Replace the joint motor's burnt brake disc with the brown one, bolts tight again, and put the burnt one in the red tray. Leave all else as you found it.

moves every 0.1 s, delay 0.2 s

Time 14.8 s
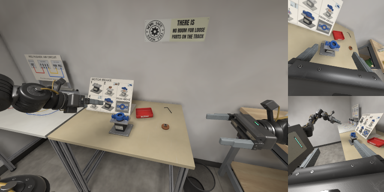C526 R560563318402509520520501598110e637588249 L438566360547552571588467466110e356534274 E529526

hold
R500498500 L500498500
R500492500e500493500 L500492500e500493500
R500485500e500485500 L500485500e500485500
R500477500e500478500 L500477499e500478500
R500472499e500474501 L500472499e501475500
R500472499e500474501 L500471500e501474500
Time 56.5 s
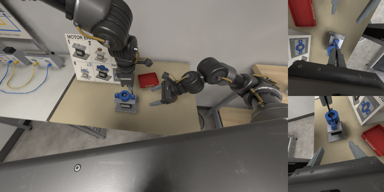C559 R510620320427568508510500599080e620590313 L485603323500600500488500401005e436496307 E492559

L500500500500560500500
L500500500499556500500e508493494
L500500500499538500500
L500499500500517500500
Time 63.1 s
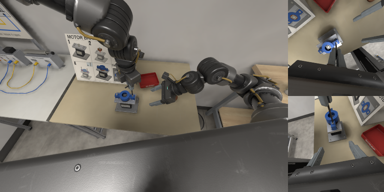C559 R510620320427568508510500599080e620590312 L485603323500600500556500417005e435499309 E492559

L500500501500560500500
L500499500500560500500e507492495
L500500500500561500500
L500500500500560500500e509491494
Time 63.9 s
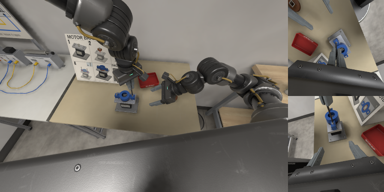C559 R510620320427568508510500599080e620590313 L485604323500600500415500447005e440493305 E492559

hold
hold
L500502500
L500504500
L500505500
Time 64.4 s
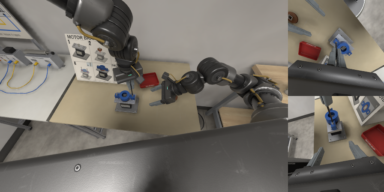C559 R510620320427568508510500599080e620590313 L485603323500600500408500461005e440492304 E492559

L500504500500497500500
L500503500500478500500
L499502500500456500500e494506504
L499501500500441500500
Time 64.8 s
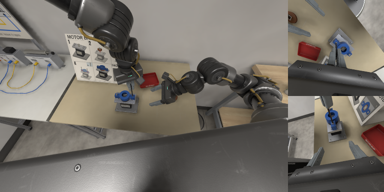C559 R510620320427568508510500599080e620590313 L485605323500600500408500460005e441493305 E492559

L499501500500438500500
L500501500500438500500e492508506
L500501500501438500500
L500501500501438500500
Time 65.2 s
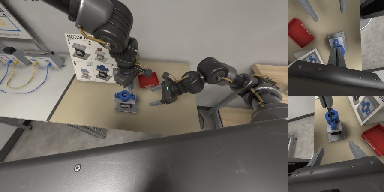C559 R510620320427568508510500599080e620590313 L485605323500600499453499412005e438496307 E492559

L500501500501438500500
L500501500500438500500e493508505
L500501500500438500500
L501501500501438500500
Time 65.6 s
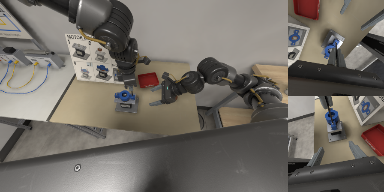C559 R510620320427568508510500599080e620590313 L485605323500600500533500406005e435499309 E492559

L501501500501437500500e495509505
L501501501501437500500
L501501501500438500500
L500501501500438500500e496509504
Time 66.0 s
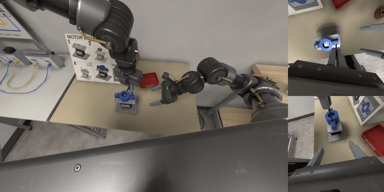C559 R510620320427568508510500599080e620590313 L485605323500600500592500461005e433502311 E492559

L500501501500439500500
L500500501501438500500
L500500501501438500500
L500500501500438500500e497508504
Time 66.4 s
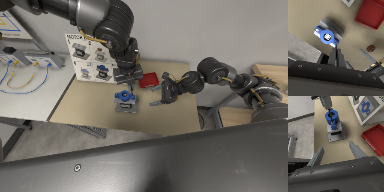C559 R510620320427568508510500599080e620590313 L485605323500600500591500541005e432505312 E492559

L500500501500438500500
L501500501500438500500
L501500501500438500500
L500500501500438500500e497508503
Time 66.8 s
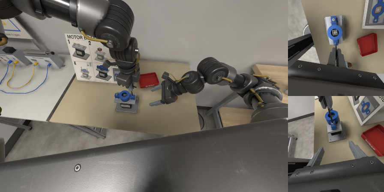C559 R510620320427568508510500599080e620590313 L485605323500600500531500595005e430509314 E492559

L500500501501438500500
L500500501501439500500
L500500501501442500500
L499500501500461500500e497505502
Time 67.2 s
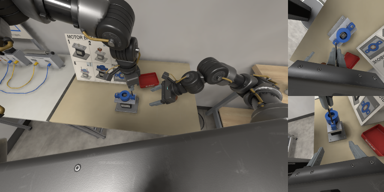C559 R510620320427568508510500599080e620590313 L485605323500600500451500587005e429512316 E492559

hold
hold
hold
L500496500501506500500
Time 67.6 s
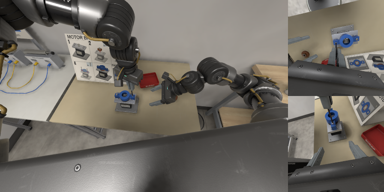C559 R510620320427568508510500599080e620590313 L485605323500600499413500549005e428515316 E492559

L500492500500515500500
L500492500500532500500
L500496499500548500500e503489496
L501499499500557500500e504489496
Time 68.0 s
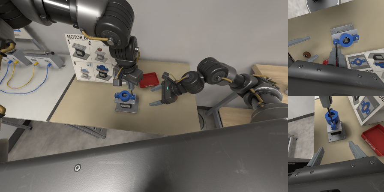C559 R510620320427568508510500599080e620590313 L485604323500600500417500556005e428514316 E492559

L501500499500560500500
L500501499500560500500
L500500499500560500500e504489495
L500500499500561500500
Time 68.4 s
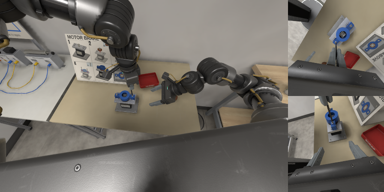C559 R510620320427568508510500599080e620590313 L486603323500600500472500596005e429510315 E492559

L500499499500561500500
L499500499500560500500
L499500500500560499500e502490495
L499500500500560500500
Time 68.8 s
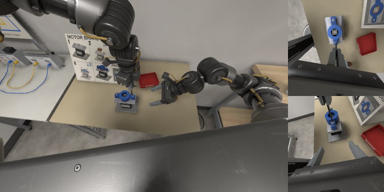C559 R510620320427568508510500599080e620590313 L486603323499600500551500586005e431507313 E492559

L499499500500560500500
L500500499500560500500
L500500500500560499500
L499500500500560499500e504491495
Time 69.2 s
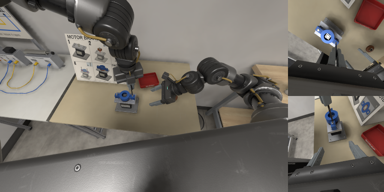C559 R510620320427568508510500599080e620590313 L485603323500600500597500523005e432503311 E492559

L498500500500560500500
L499499500500561500500
L500500500500561500500
L500500501500561500500e506491494
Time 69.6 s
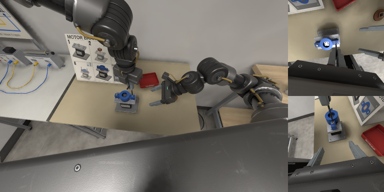C559 R510620320427568508510500599080e620590312 L485603323500600500584500446005e433500309 E492559

L500500501500560500500
L500500500500560500500
L500499500500561499500
L500500500500561500500e507491494
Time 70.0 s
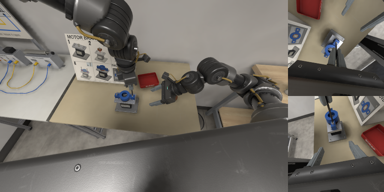C559 R510620320427568508510500599080e620590313 L485603323500600500518500402005e436497308 E492559

L500500501500560500500
L501500501500560500500
L501499501500557500500
L500500500500538500500e507494495
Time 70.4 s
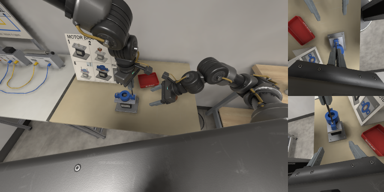C559 R510620320427568508510500599080e620590313 L485603323500600500441500419005e438494306 E492559

hold
hold
L500500500500500500500
hold
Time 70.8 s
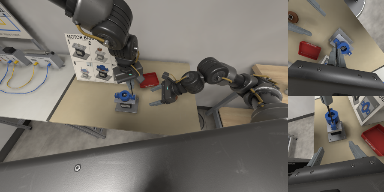C559 R510620320427568508510500599080e620590313 L485603324500600500408500461005e440492304 E492559

L499501500
L499503499
L499505499
L500505500
L500504500500488500500
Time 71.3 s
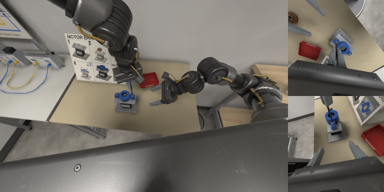C559 R510620320427568508510500599080e620590313 L485604323500600500408500461005e440492304 E492559

L500502500500466500500
L500501500500448500500
L500501500500440500500
L500501500500438500500e492507506
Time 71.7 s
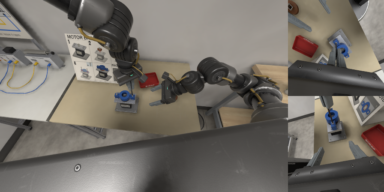C559 R510620320427568508510500599080e619590313 L485605323500600500422500437005e440494306 E492559

L500501500501437500500
L500501500501437500500
L500501500501437500500e492509505
L500501500500438499500
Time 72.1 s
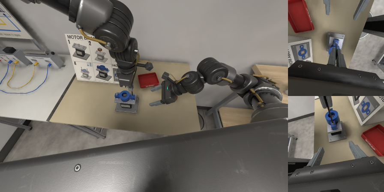C559 R510620320427568508510500599080e620590313 L485605323499600500493500400005e437497308 E492559

L500501500501438499500
L501501500501438500500e495508505
L501500501501438500500
L501500501500438500500
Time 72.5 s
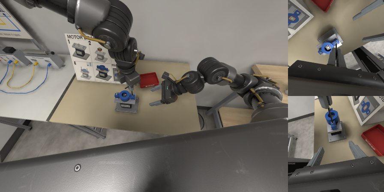C559 R510620320427568508510500599080e620590313 L485605323500600500569500428005e434500310 E492559

L501500501500438500500e496509505
L501500501500438500500
L500500501501437500500
L500500501501438500500e497507503
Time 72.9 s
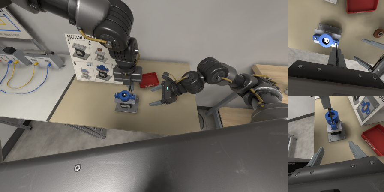C559 R510620320427568508510500599080e620590313 L485605323500600499600500502005e432504312 E492559

L500500501501438500500
L501500501500438500500
L501500501500438500500
L501500501500438500500e498509504
